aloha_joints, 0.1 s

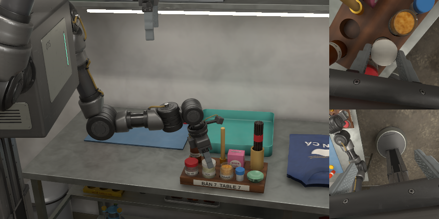R joints 157 -5 -119 99 -37 60 -154, 386 33 656, 0 0 -100, 0 -100 0, 110. L joints 10 3 1 91 6 -86 5, 527 310 90, 25 6 -97, 22 -98 0, 48. Torso joints 924. Base. Camera 531 -1203 1004, -9 90 -42, 100 8 -5
[0.169, 0.052, 0.022, 1.594, 0.109, -1.506, 0.084, 0.44, 2.743, -0.086, -2.074, 1.726, -0.654, 1.051, -2.685, 1.00, 0.924, 0.000, 0.000, 0.000]

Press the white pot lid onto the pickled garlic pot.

[0.167, 0.051, 0.021, 1.586, 0.109, -1.495, 0.085, 0.35, 2.743, -0.085, -2.074, 1.726, -0.654, 1.050, -2.685, 1.00, 0.924, 0.000, 0.000, 0.000]
